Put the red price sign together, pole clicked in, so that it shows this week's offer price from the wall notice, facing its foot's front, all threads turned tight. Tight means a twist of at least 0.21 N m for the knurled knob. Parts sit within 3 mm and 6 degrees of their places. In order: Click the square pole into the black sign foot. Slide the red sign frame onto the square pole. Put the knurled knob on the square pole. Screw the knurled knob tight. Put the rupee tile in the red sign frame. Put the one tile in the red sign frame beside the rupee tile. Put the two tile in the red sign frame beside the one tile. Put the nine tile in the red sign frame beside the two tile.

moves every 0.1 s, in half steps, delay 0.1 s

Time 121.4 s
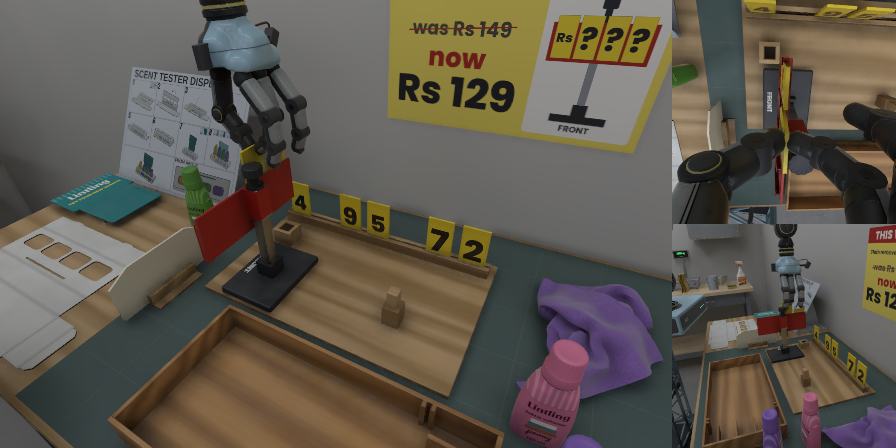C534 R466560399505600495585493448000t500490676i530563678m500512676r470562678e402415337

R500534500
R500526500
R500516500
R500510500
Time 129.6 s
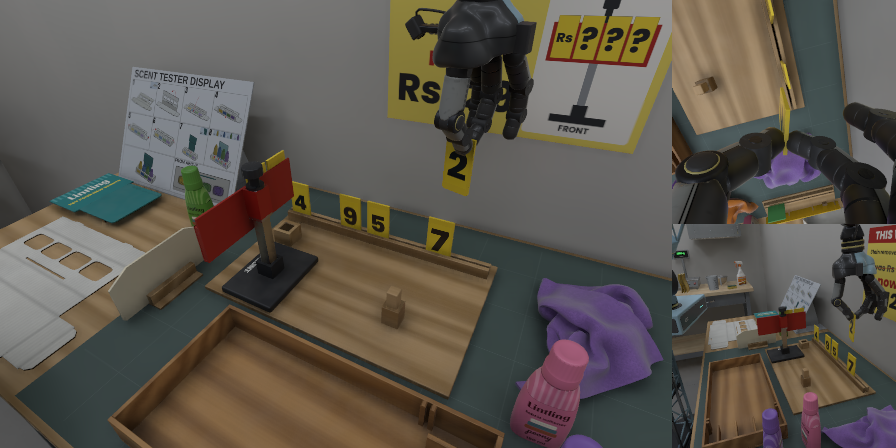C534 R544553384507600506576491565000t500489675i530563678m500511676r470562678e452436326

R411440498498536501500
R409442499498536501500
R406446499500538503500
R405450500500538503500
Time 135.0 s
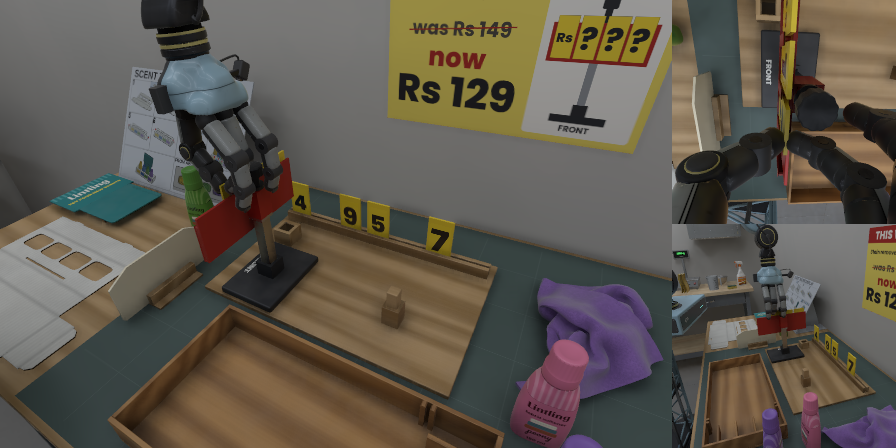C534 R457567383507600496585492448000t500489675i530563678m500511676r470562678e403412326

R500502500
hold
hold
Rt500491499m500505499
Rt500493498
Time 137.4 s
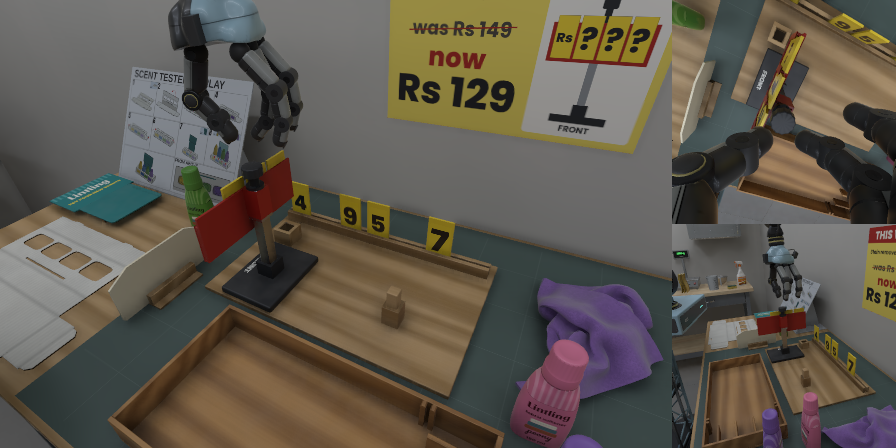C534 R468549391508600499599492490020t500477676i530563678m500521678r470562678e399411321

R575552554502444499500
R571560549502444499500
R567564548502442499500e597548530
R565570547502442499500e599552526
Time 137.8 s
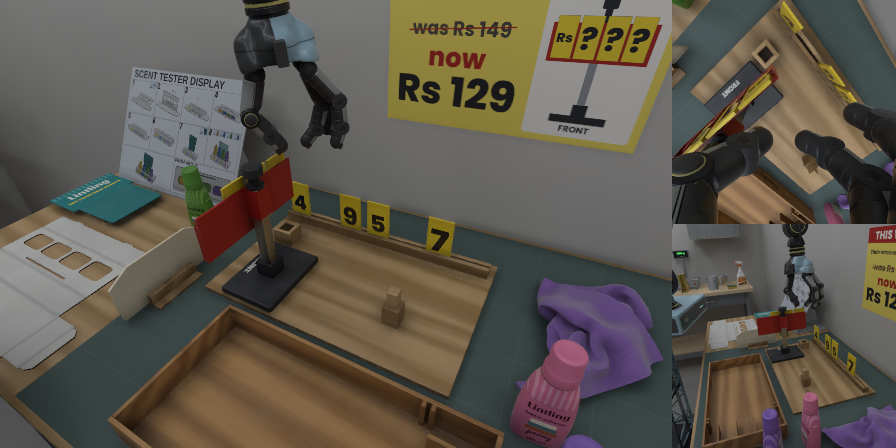C534 R483560402508600502595492532020t500477676i530563678m500521678r470562678e418418330

R563572546502442499500e594556527
R560574546503442500500
R557576541503444500500
R546568532503454497500
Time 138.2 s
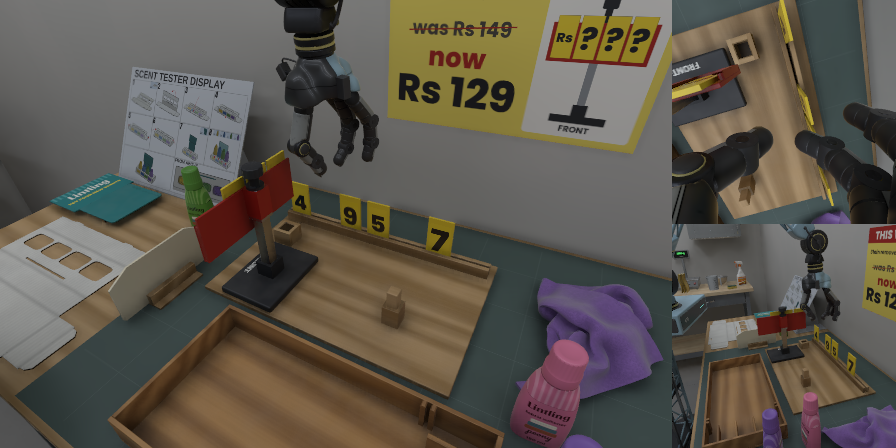C534 R497575412505600505573493568020t500477676i530563678m500521678r470562678e439430336

R534554524503464497500
R520540517502472499500
R513532510502480499500
R507518505
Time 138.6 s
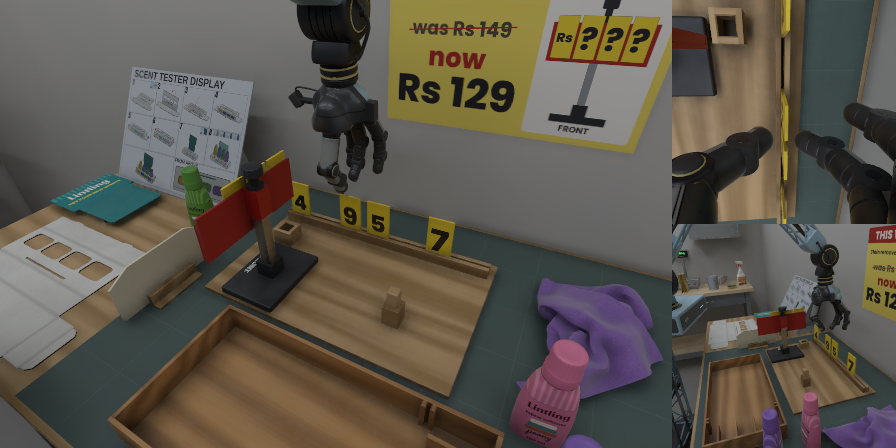C534 R503586417504600506553492584020t500477676i530563678m500521678r470562678e452441339

R500504500502498499500
R499500498
hold
R500502500
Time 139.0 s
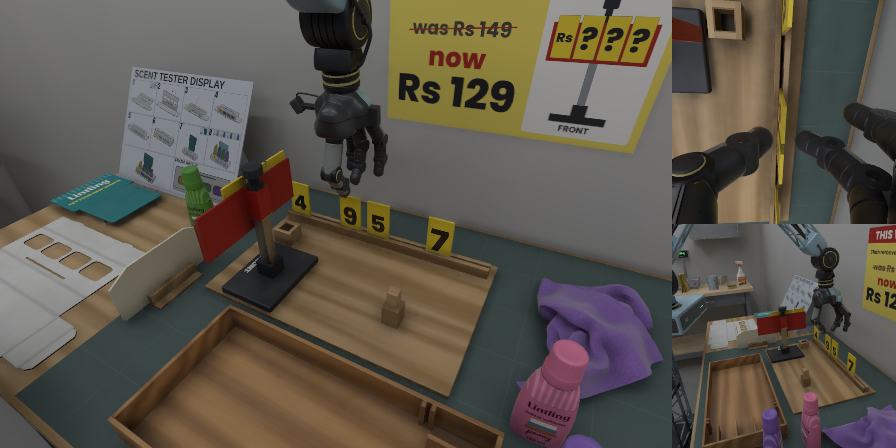C534 R504587417505600507551491586020t500477676i530563678m500521678r470562678e453442339

R497512500
R497526500
R498532501
R500532500
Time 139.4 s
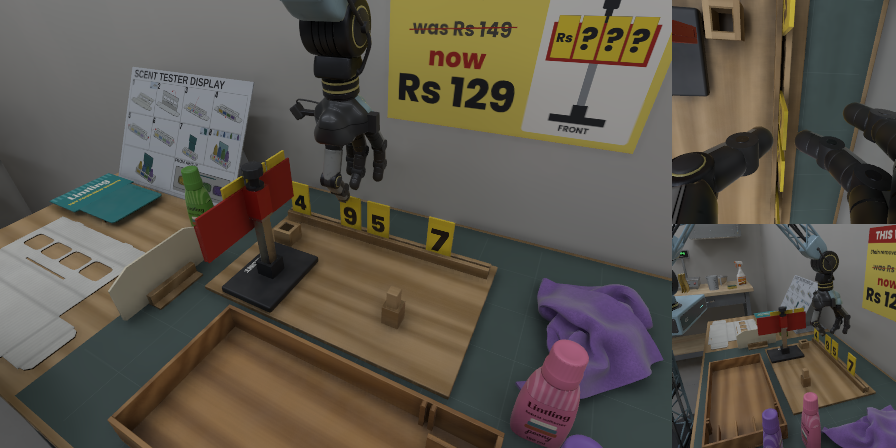C534 R503591417505600507551491586020t500477676i530563678m500521678r470562678e454444340

R500524500
R500518500
R498510501
hold
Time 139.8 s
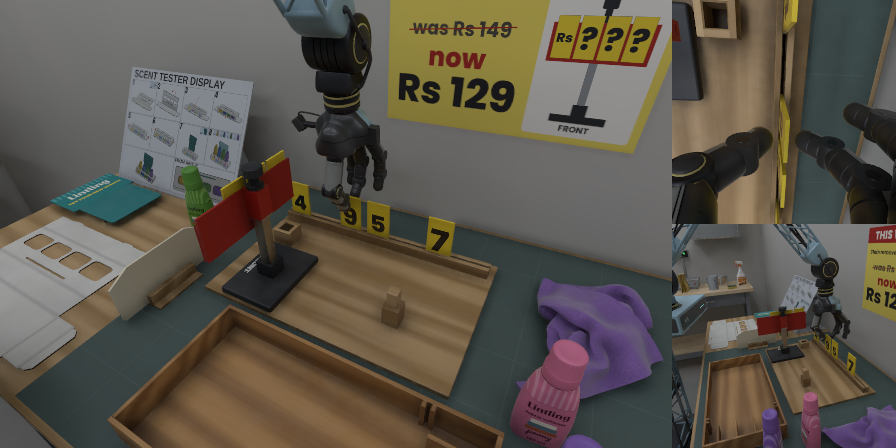C534 R504596417505600507551491586020t500477676i530563678m500521678r470562678e456446342

hold
hold
Rt500511499m500489496
hold
Rt500510499m500490497
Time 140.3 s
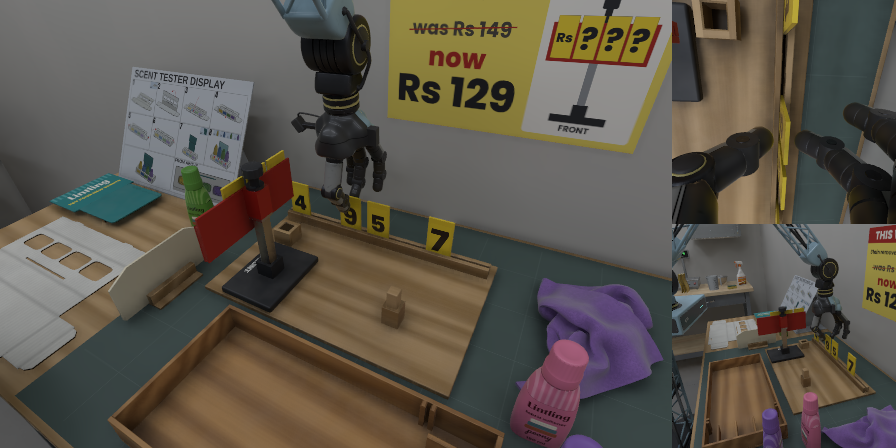C534 R503596417505600507551491586016t500479676i530563678m500518677r470562678e456446342

Rm500492498
Rt500505500m500492498
Rt500507499m500491497
Rt500510498m500490496
Rt500511496m500489495
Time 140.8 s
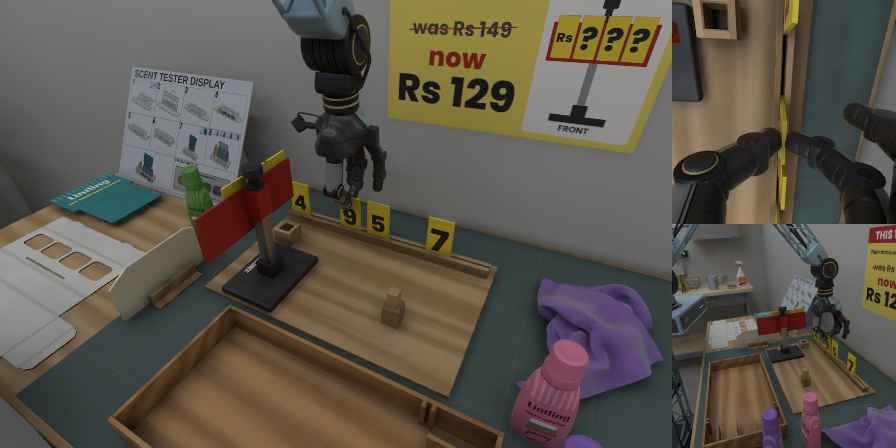C534 R503596417505600507551491586000t500487676i530563678m500510675r470562678e456446342

Rt500511495m500489495
Rt500511494m500489495
hold
hold
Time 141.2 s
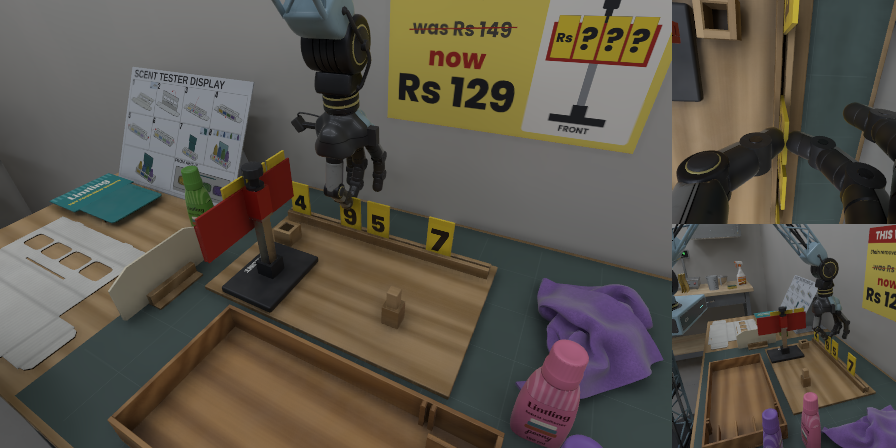C534 R503596417505600507551491586000t500489676i530563678m500511676r470562678e456446342

R500482500
R500460500500502500500
R499436498500510500500
R497420497500520500500
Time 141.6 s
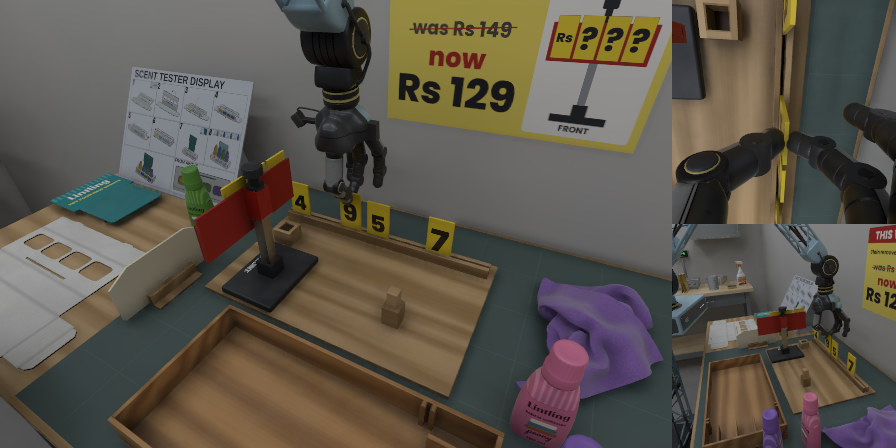C534 R503592417505600507551491585000t500489675i530563678m500511675r470562678e455444341

R492404494500534500500e448448479
R484394487500544500500e436444478
R473392478498550501500e425440477
R465398472498550501500e418442475
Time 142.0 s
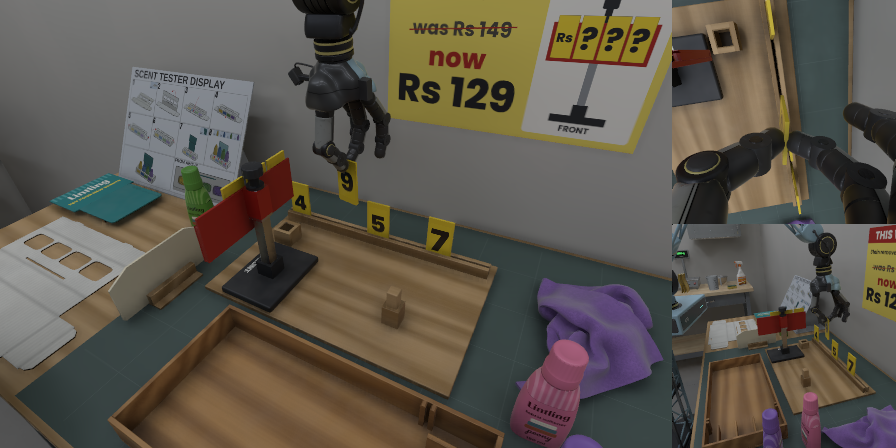C534 R502573416507600507569491571000t500489675i530563678m500511675r470562678e444434337

R456404464498550501500e414442471
R448410458498550501500e410446466
R440418452498550501500e408448463
R435426446498550501500
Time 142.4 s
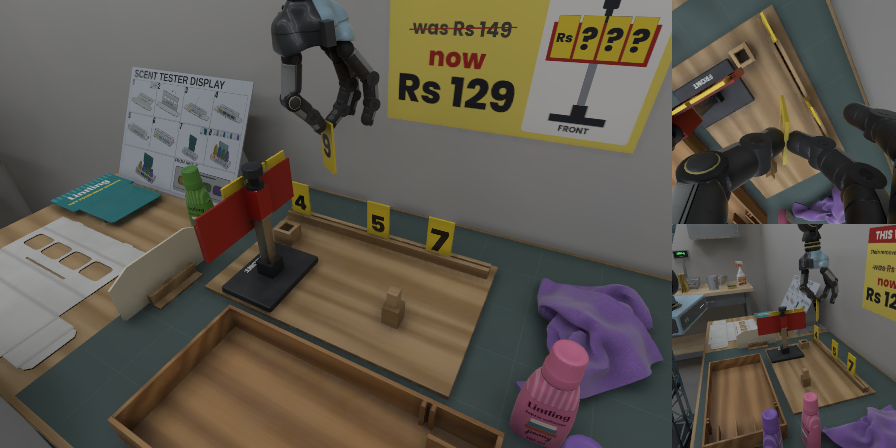C534 R493552408508600504591491541000t500489675i530563678m500511675r470562678e425421330

R429434442498550501500
R425442438498550501500
R420452434498550501500
R418460433500550503500
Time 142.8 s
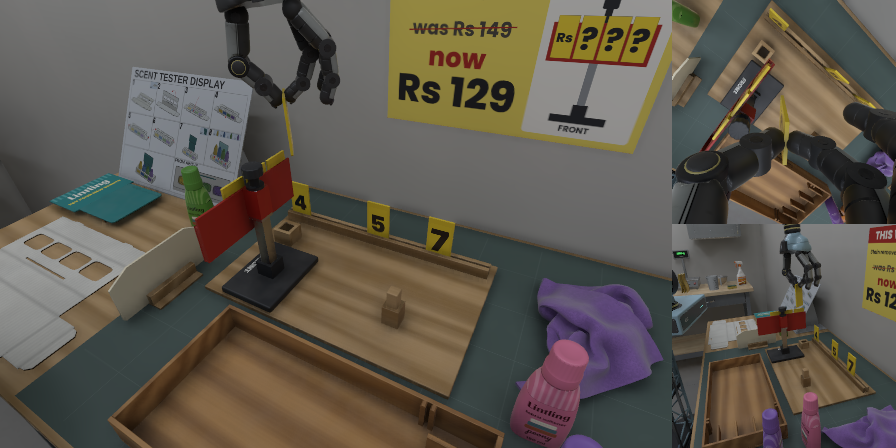C534 R478538396509600501599491505000t500489675i530563678m500511675r470562678e404412321

R416472430500550503500
R416486430498550501500
R421514433497550503500
R432538442497546503500
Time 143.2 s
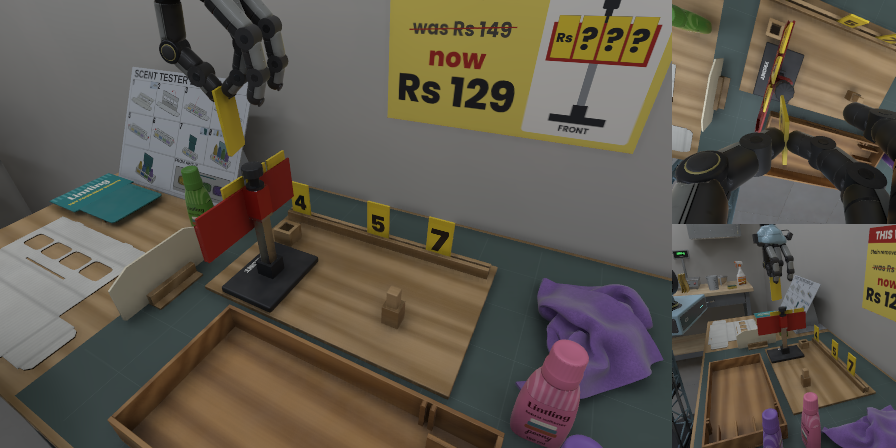C534 R460531382509600499595491469000t500489675i530563678m500511675r470562678e383407310

R460552466498530501500
R484554487498512501500
R497546497
R503534500
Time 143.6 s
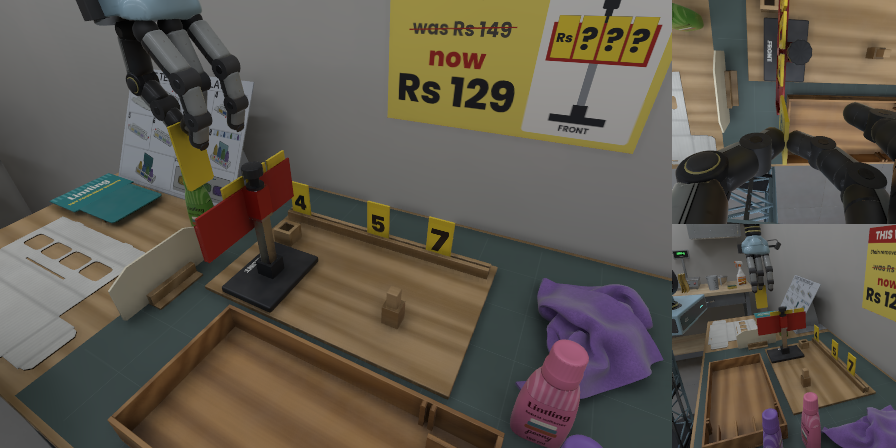C534 R450541374508600497585491448000t500489675i530563678m500511675r470562678e379407308

R499522498
R500516500
R500508500
hold
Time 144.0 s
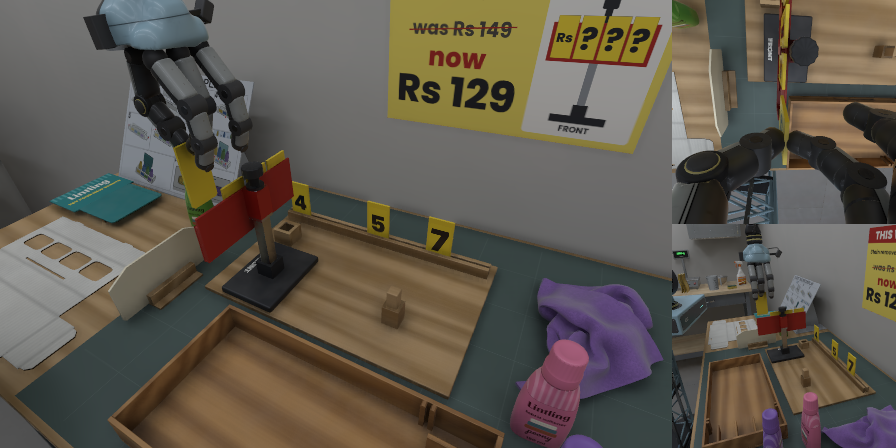C534 R450547374507600496585492448000t500489675i530563678m500511675r470562678e383407310

hold
R500500500
hold
R500502500500500503500
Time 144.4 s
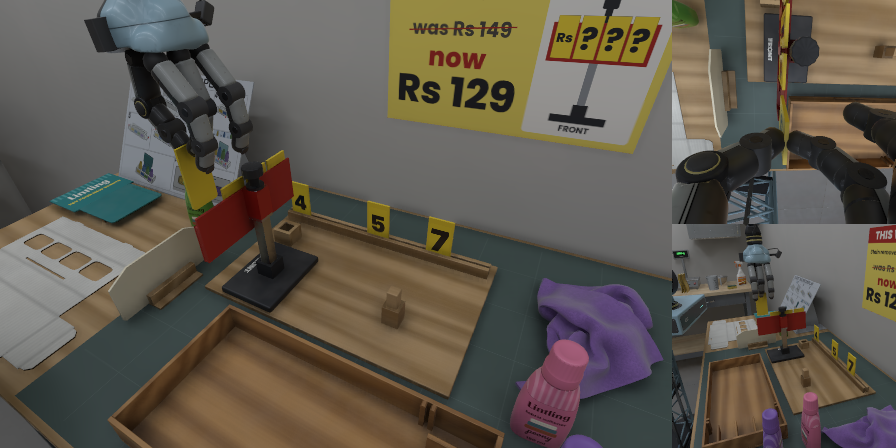C534 R450547374508600496585492448000t500489675i530563678m500511675r470562678e383407310

R503504500501500504500
R503508500
R502510499
R499510498
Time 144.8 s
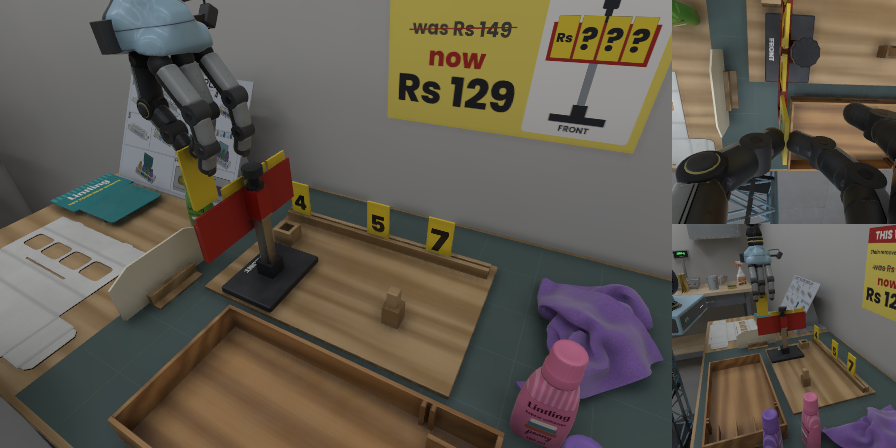C534 R451548374506600497585494448000t500489675i530563678m500511675r470562678e384407311

R502510499
R503512500
R503512497
R502512499
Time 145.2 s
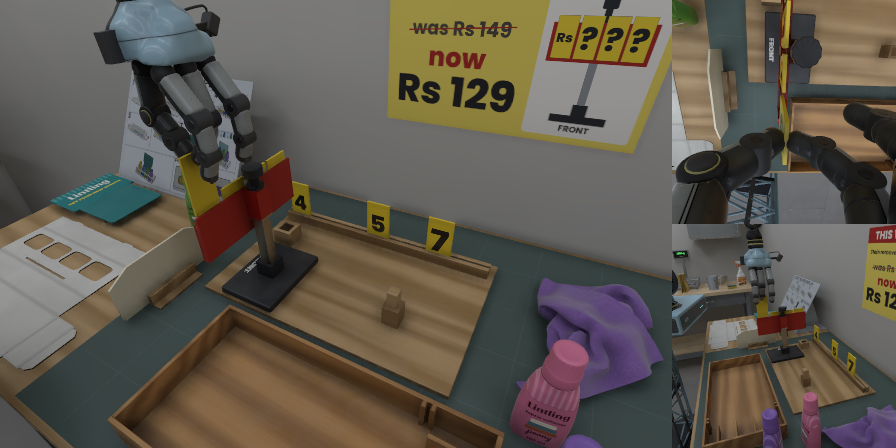C534 R451550374506600497585494448000t500489675i530563678m500511675r470562678e386407312

R502510499
R500512500
R500512500
R499512498
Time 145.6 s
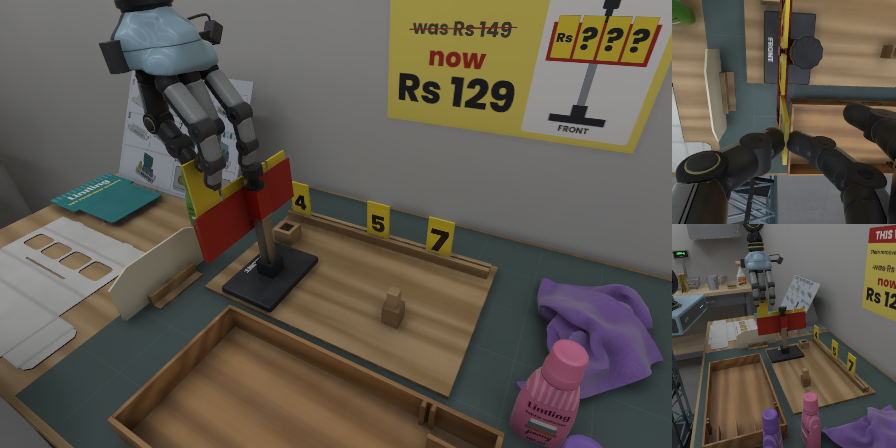C534 R451553374506600497585494448000t500489675i530563678m500511675r470562678e388408313

R499510498
R500506500
hold
hold
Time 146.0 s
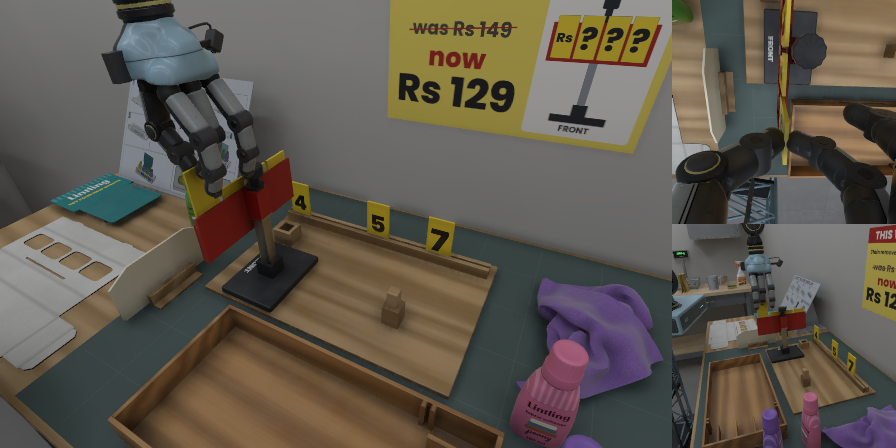C534 R451555374506600497585493448000t500489675i530563678m500511675r470562678e389408314

hold
R499520498
R499538498498498501500
R500548500
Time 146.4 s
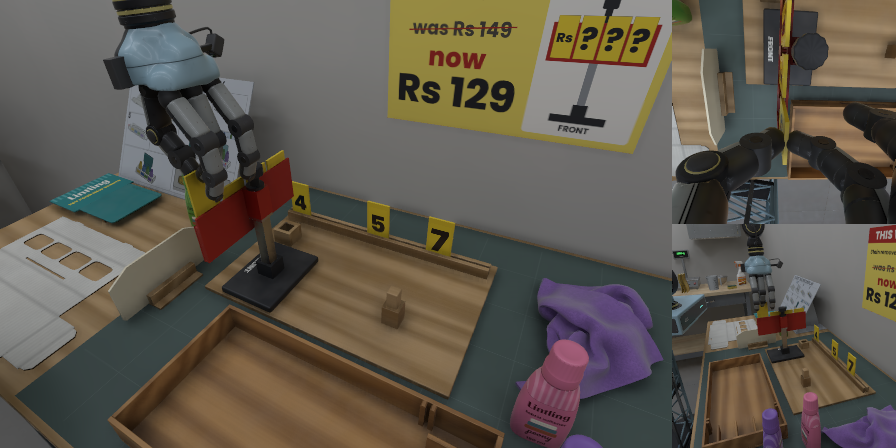C534 R451558373505600497585494448000t500489675i530563678m500511675r470562678e390408314

R500544500
R499534498
R499524498
R500518500
